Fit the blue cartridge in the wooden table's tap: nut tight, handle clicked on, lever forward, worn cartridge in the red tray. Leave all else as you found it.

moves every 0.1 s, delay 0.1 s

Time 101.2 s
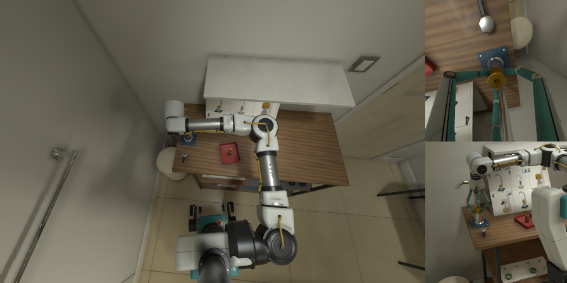C566 R460712362502599517434489574038t500477696i522513699m477514700e548639326

R499499504488502501500t500499500i501501500m499501500
R499499504487501502500t500499500i501501500m499501500
R499499502490500501500t500495501i506504500m494504500
R499499500t500492502m494503500
Rt500490502
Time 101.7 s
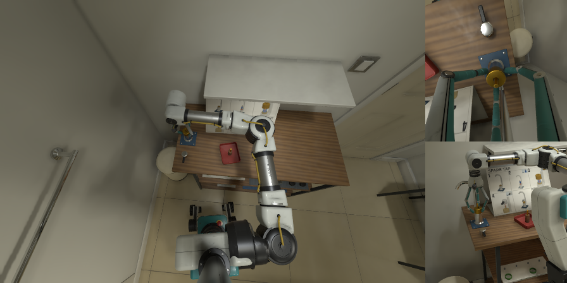C566 R460712362500600501435499576049t500471697i527516699m472516700e546642326

Rt500495502
Rt500499501
hold
hold
R500499500
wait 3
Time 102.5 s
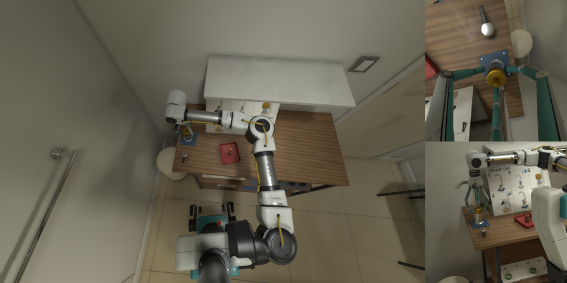C566 R461712362500600500435500576057t500464700i530517699m470518700e545642326

R499498499500501500500t500503500i498499500m503498500
R499498498500503500500t500509500i493496500m508496500
R499498498500504500500t500512500i490494500m510494500
R499499498500506500500t500510497i488493497m513493496
R500499499500512500500t500501500i499500500m501499500
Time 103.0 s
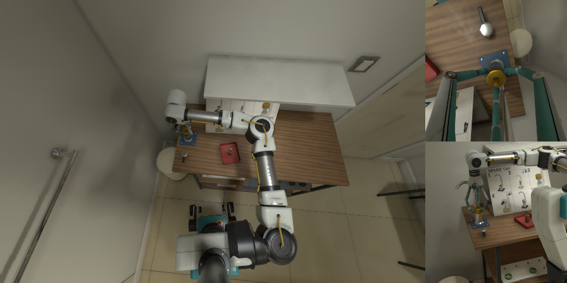C566 R461712362500600500438500579040t500474700i523513699m477513700e546642326

R499499499500520500500t500514496i484491495m517490494
R499498499500525500500t500529491i465481486m534479486
R499498499500526500500t500542482i449472472m550470472
R499498499500522500500t500541483i450472473m549470473
R499498499500517500500t500539484i452473475m547471474e498497500
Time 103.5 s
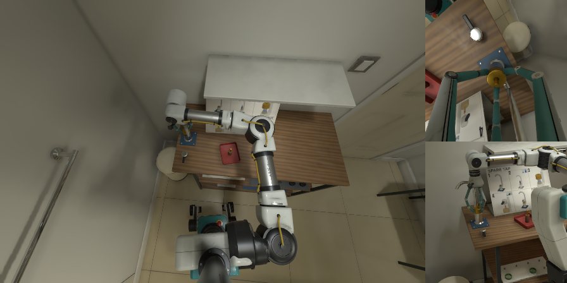C566 R461712362500600500463500593036t500476698i522512699m480513699e545642326

R499498500500513500500t500537485i452474475m546470475
R499498500500512500500
R499498500501511500500
R499498499501511500500
R499498499500511500500
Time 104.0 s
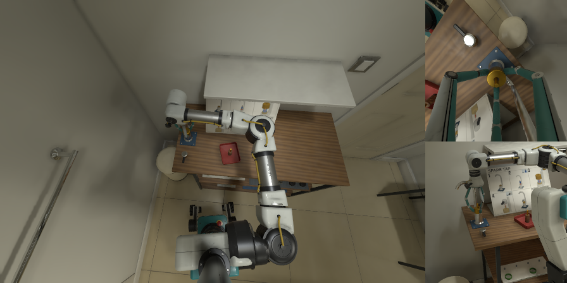C566 R461712362500600500484500599036t500476698i522512699m479513699e546641326

R499498500500511500500
R499498500500511500500
R499498500500511500500
R499498500500511500500
R499498500500511500500
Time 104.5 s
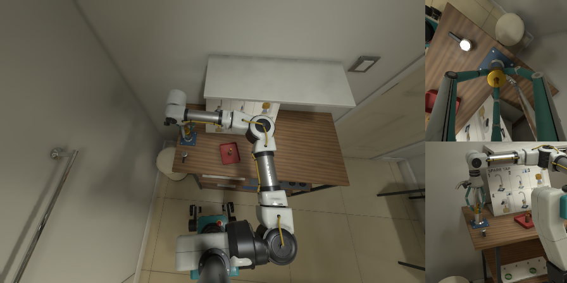C566 R461712362500600500500500600036t500476698i522512699m479513699e545641326

R499498500500511500500
R499498500500511500500i452475475m545470475
R499498500500511500500
R499498500500511500500
R499498500500511500500e500497499
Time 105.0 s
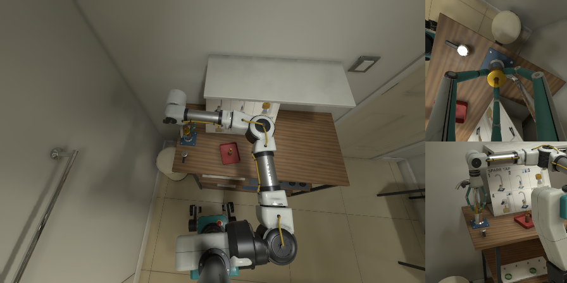C566 R461712362500600500514500599036t500476698i522512699m480513699e545641326

R499498500500510500500i451476475m545469475
R499498500500509500500
R499498500500508500500
R499498500500508500500
R499498500500508500500
